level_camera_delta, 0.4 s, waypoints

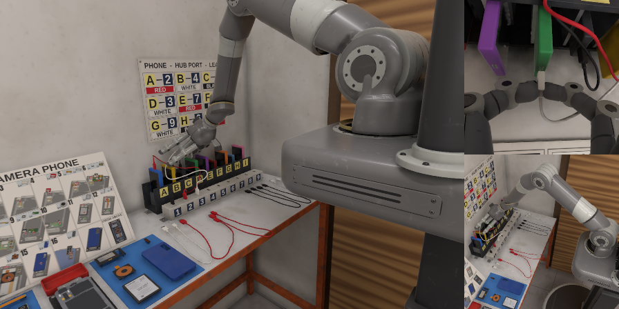R -190 307 1132, -54 74 41, -64 -5 -77, 1, tips 0 -15 157, 30 126 156, 0 10 159, -30 124 158. Base. Camera 1267, -1 27 96, 100 4 0

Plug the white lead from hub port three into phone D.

R497502502500500500499t500514493i500500500m500479487r500502498 B500500500
